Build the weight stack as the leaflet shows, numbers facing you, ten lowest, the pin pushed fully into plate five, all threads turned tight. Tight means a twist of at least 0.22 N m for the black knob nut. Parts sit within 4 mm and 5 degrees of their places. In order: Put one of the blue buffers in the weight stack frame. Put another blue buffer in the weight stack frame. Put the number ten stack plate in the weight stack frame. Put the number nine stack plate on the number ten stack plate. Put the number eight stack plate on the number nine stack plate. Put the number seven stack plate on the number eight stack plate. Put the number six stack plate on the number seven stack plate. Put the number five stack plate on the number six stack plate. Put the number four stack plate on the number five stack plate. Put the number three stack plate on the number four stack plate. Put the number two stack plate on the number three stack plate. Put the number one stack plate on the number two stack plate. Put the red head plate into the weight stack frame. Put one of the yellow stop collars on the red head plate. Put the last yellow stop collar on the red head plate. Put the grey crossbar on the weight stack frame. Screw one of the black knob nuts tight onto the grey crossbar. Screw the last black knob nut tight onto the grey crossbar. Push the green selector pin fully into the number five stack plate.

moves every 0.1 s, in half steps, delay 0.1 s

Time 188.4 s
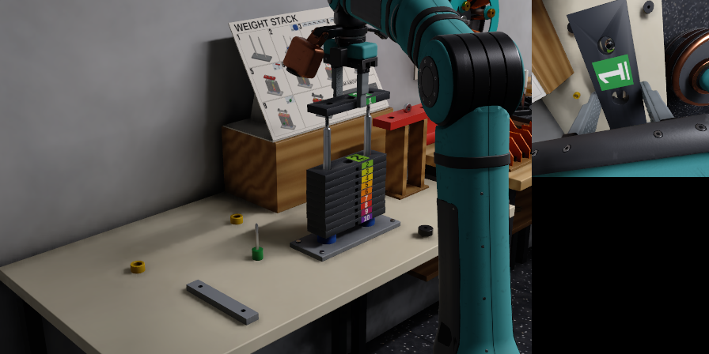C520 R541601630500600500566500425056

R498490496
hold
hold
R498506496
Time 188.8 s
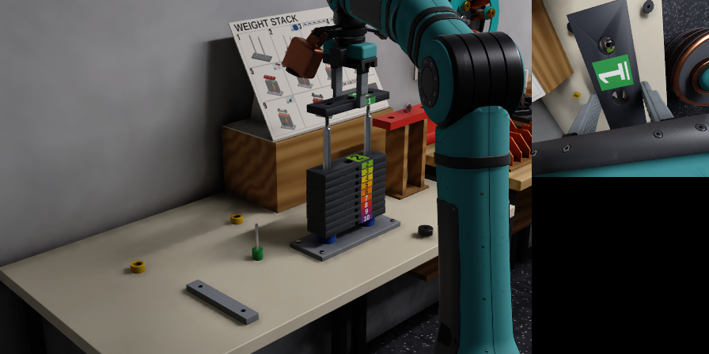C520 R541601630500600500566500425056

R498520496
R496528494
R494524494
R492516492
